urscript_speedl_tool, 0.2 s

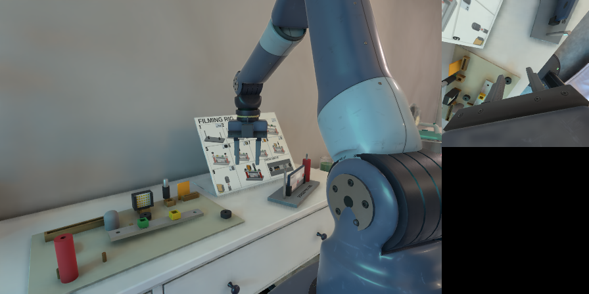R 77 194 709, 0 100 1, 99 0 -12, 48. Base. Camera 1263, 0 21 98, 100 1 0

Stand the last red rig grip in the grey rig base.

speedl(in_tool([-0.175, -0.171, 0.011, 0.00, 0.00, 0.00]), a=5)
rq_move(144)
set_base([0.000, 0.000, 0.00])
